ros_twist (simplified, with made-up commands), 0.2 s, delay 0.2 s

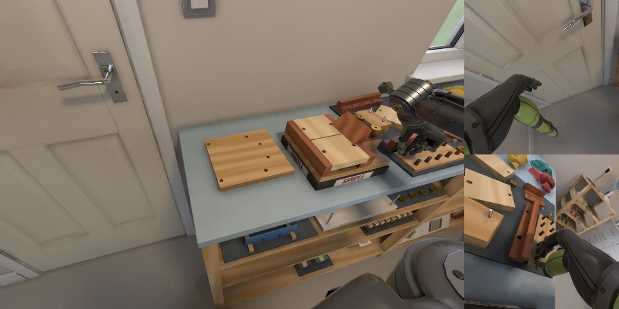R 277 -715 41, -3 -6 -100, -35 -94 7, 12, tips 15 34 124, 23 61 125, 6 60 125, -10 40 66, -22 39 59. L 479 326 269, 0 0 -100, -100 0 0, 96, tips 15 12 123, 21 -106 124, 4 -106 125, -13 -107 122, -28 -104 102. Base. Camera 94 -38 463, 65 -33 -69, -45 -89 0

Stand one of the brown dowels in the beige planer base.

right_twist: {linear: {x: 0.000, y: 0.000, z: 0.000}, angular: {x: 0.00, y: 0.00, z: 0.00}}
right_gripper: {position: 0.006}
right_thumb: {thumb_x: 0.000, thumb_y: 0.000, thumb_z: 0.000}
right_index: {index_x: 0.000, index_y: 0.000, index_z: 0.000}
right_middle: {middle_x: 0.000, middle_y: 0.000, middle_z: 0.000}
right_ring: {ring_x: 0.000, ring_y: 0.000, ring_z: 0.000}
right_little: {little_x: 0.000, little_y: 0.000, little_z: 0.000}
left_twist: {linear: {x: 0.000, y: 0.000, z: 0.000}, angular: {x: 0.00, y: 0.00, z: 0.00}}
left_gripper: {position: 0.096}
left_thumb: {thumb_x: 0.000, thumb_y: 0.000, thumb_z: 0.000}
left_index: {index_x: 0.000, index_y: 0.000, index_z: 0.000}
left_middle: {middle_x: 0.000, middle_y: 0.000, middle_z: 0.000}
left_ring: {ring_x: 0.000, ring_y: 0.000, ring_z: 0.000}
left_little: {little_x: 0.000, little_y: 0.000, little_z: 0.000}
cmd_vel: {linear: {x: 0.000, y: 0.000}, angular: {z: 0.00}}
